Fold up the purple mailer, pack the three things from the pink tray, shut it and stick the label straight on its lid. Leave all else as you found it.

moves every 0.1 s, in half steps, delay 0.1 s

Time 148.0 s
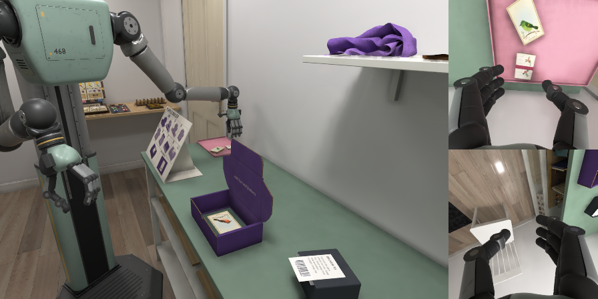C522 R406595397535591476593470521044t500468645i523530647m500530647r477530647e318572462 L512624633500600500458500591066t500543645i523459647m500459646r477459647e439556580

hold
hold
L496498498
L496496498
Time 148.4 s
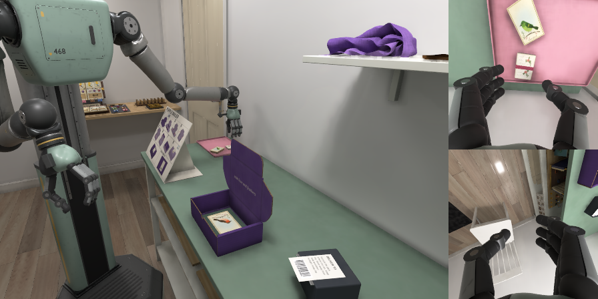C522 R406595397535591476593470521044t500468645i523530647m500530647r477530647e318572462 L512624633500600500458500591066t500543645i523459647m500459646r477459647e439556580

hold
hold
hold
L498532501500504500500t500499500i500501500m500501500r500501500
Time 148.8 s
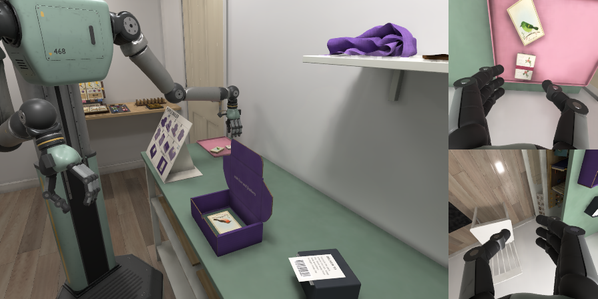C522 R406595397535591476593470521044t500468645i523530647m500530647r477530647e318572462 L512624632500600500458500591066t500543645i523459647m500459646r477459647e439556580

L500566503500508500500t500495500i500503500m500503500r500502500
L500574503500510500500t500499500i500501500m500501500r500501500e518482512
L500564503502508499500e522478511
L498550501502504499500e519478513
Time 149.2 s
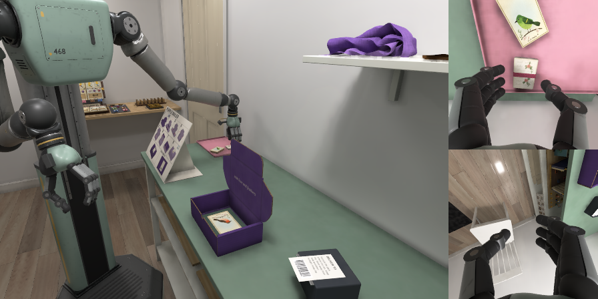C522 R406595397535591476593470521044t500468645i523530647m500530647r477530647e318572462 L512637633500600499463500593063t500541645i523461647m500460646r477460647e442554582

L497536500
L497516500
hold
L497496500
